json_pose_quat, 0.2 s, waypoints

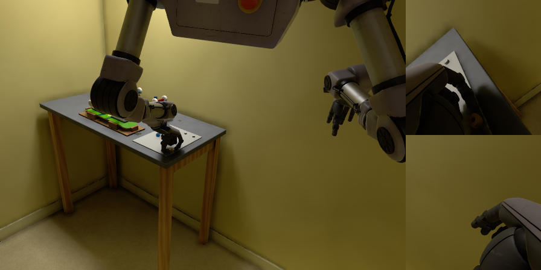R 306 -329 1006, 0 0 -100, 100 0 0, 96, tips 15 -12 123, 26 105 124, 5 106 125, -16 106 122, -40 102 103. L 244 253 785, 0 0 -100, -96 30 0, 14, tips 16 -26 108, 23 -67 110, 5 -43 74, -11 -40 66, -27 -38 59. Base. Camera -683 -166 1348, 86 27 -43, 33 -94 8
{"right": {"position": [0.306, -0.329, 1.006], "rotation": [0.000, 0.707, 0.707, 0.000], "gripper": 0.096, "thumb": [0.015, -0.012, 0.123], "index": [0.026, 0.105, 0.124], "middle": [0.005, 0.106, 0.125], "ring": [-0.016, 0.106, 0.122], "little": [-0.040, 0.102, 0.103]}, "left": {"position": [0.244, 0.253, 0.785], "rotation": [0.001, 0.594, -0.805, 0.001], "gripper": 0.014, "thumb": [0.016, -0.026, 0.108], "index": [0.023, -0.067, 0.110], "middle": [0.005, -0.043, 0.074], "ring": [-0.011, -0.040, 0.066], "little": [-0.027, -0.038, 0.059]}, "base": [0.000, 0.000, 0.000]}

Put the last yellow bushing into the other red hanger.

{"left": {"gripper": 0.013, "index": [0.023, -0.065, 0.110], "ring": [-0.012, -0.041, 0.065], "little": [-0.027, -0.037, 0.059]}}
